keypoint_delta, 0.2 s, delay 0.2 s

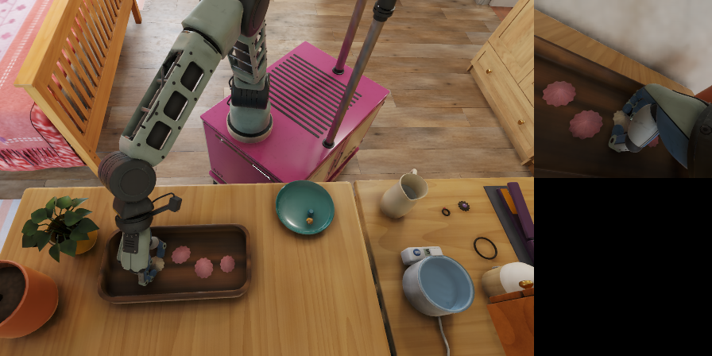R -187 657 159, 21 98 -3, -20 1 -98, 15, tips 15 20 90, 14 57 91, 5 36 60, -8 34 53, -18 33 48. Camera 662, 6 86 50, 100 -7 0

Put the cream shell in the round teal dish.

R501489500499501496501501504t499501500i500498500m500500498r499501498l500501498
